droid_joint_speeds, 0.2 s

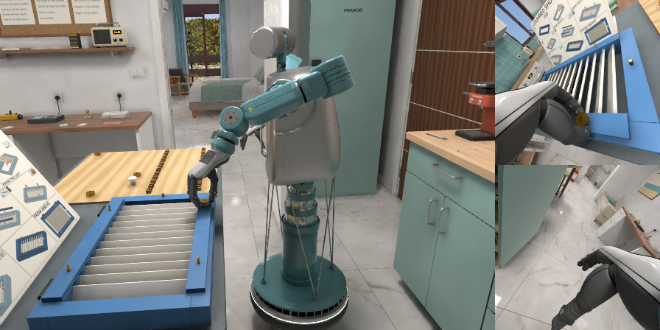R joints 27 111 -79 143 -10 -32 102, 261 -394 795, -8 0 -100, 100 0 -8, 96, tips 15 -12 123, 21 106 124, 4 106 125. L joints 67 132 -79 123 65 -45 64, 261 624 947, -1 0 -100, -62 -78 1, 22, tips 15 -26 124, 21 -65 126, 4 -60 125. Torso joints 247. Base. Camera 21 1445 1340, 14 -93 -33, -99 -14 -2

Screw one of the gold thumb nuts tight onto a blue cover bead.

[0.00, 0.00, -0.01, 0.00, -0.01, 0.00, 0.01, 0.00, 0.000, 0.000, 0.000, 0.000, 0.000, 0.000, 0.000, 0.000, 0.000, -0.14, 0.13, -0.13, -0.34, 1.34, 0.91, -2.27, 0.96, 0.005, -0.060, -0.018, -0.004, 0.040, -0.015, 0.002, 0.019, -0.009, 0.000, 0.000, 0.000, 0.00]
